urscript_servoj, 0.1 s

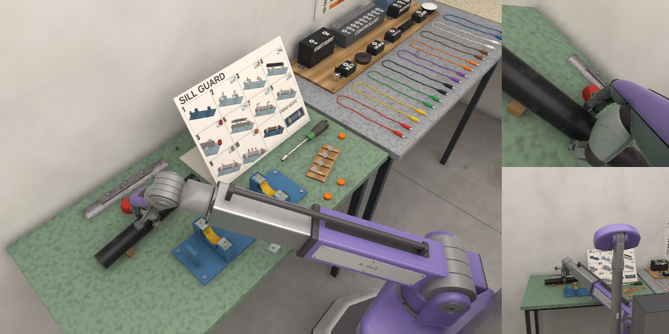R joints -32 107 204 -18 -75 30, 712 373 37, 0 1 -100, 100 4 0, 41, tips 15 19 122, 23 75 123, 6 75 123, -8 29 70, -16 30 60. Torso joints 386. Base. Camera 96 629 929, 45 -48 -75, -75 -66 -2
servoj([-0.5667, 1.8723, 0.204, -0.3100, -1.3072, 0.5193])
rq_move(142)
set_thumb([0.015, 0.019, 0.122])
set_index([0.023, 0.075, 0.123])
set_middle([0.006, 0.075, 0.123])
set_ring([-0.008, 0.029, 0.070])
set_little([-0.016, 0.030, 0.060])
set_torso([0.386])
set_base([0.000, 0.000, 0.0000])

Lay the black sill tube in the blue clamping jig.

servoj([-0.5674, 1.9119, 0.207, -0.3129, -1.3480, 0.5161])
rq_move(183)
set_thumb([0.019, 0.058, 0.106])
set_index([0.022, 0.054, 0.119])
set_middle([0.005, 0.050, 0.114])
set_ring([-0.008, 0.028, 0.067])
set_little([-0.016, 0.031, 0.059])
